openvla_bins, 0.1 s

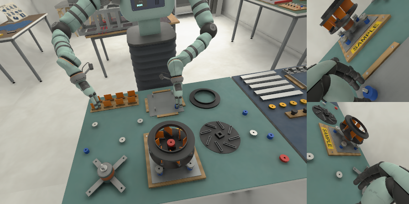R -263 6 730, 11 73 67, 61 49 -63, 40, tips 13 13 104, 18 65 105, 4 66 105. L 131 7 876, 10 73 67, -13 -66 74, 26, tips 12 -20 105, 20 -60 106, 5 -58 105. Base. Camera 644, -10 -73 -67

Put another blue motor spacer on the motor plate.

128 128 128 128 128 128 128 128 128 128 128 128 128 128 128 128 143 125 120 128 125 125 125 128 128 128 128 128 128 128 128 128 128 128 128
